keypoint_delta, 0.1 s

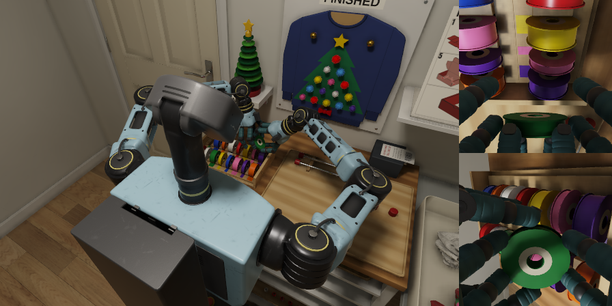R 93 674 820, -62 70 34, 61 71 -34, 41, tips 19 -29 131, 19 29 131, -19 29 131, -19 -30 131. L 68 677 833, 24 96 -13, 48 0 88, 58, tips 19 37 131, 19 -37 131, -19 -36 131, -19 37 131. Base. Camera 802, -3 66 75, 100 4 0

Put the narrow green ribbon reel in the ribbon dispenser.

R500500500509511495490489505t499512497i501480494m501479495r501522494 L501503500497499493504500506t500496500i500504500m500503500r500497500 B500500500
